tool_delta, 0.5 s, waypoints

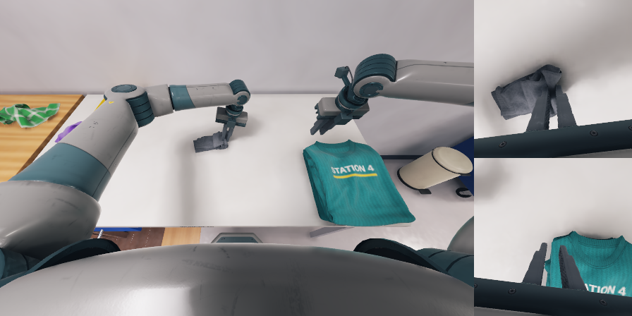R 308 453 411, 0 97 25, 100 -1 1, 24. L -58 604 502, -24 97 0, 97 24 1, 12. Base. Head 0 57. Camera 1427, 0 84 54, 100 0 0

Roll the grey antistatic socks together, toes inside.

R500500500500500500500 L500495504500500500494 B500500500 E500500
